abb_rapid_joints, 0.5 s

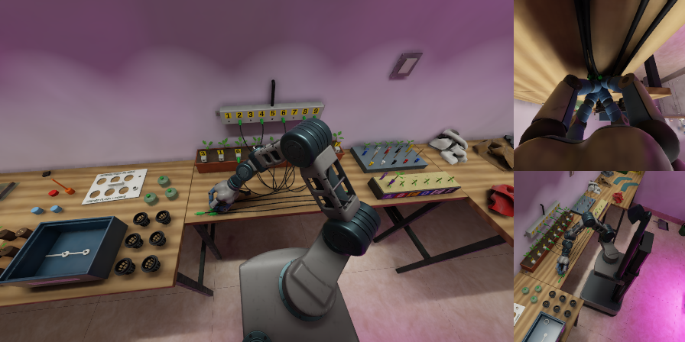R joints 51 -88 40 108 -33 8 -91, 420 291 30, -6 63 -78, -75 49 45, 0, tips 0 -8 155, 17 0 159, 0 7 156, -12 0 158. Torso joints 536. Base. Head -8 50. Camera 16 152 724, 64 -9 -77, -14 -99 0
MoveAbsJ [50.8,-88.0,39.5,108.3,-32.8,7.6,-91.0], vmax, fine, tool0;
g_MoveTo 0.0;
Set_thumb [0.0,-8.3,155.2];
Set_index [16.6,0.0,159.4];
Set_middle [0.0,6.5,155.8];
Set_ring [-11.8,0.0,157.8];
Set_torso [536.0];
Set_base [0.0,0.0,0.0];
Set_head [-8.1,49.9];

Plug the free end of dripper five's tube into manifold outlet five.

g_MoveTo 39.0;
Set_thumb [0.0,-32.1,157.6];
Set_index [24.6,0.0,157.4];
Set_middle [0.0,26.5,156.8];
Set_ring [-26.4,0.0,157.3];
Set_base [0.2,0.0,0.0];
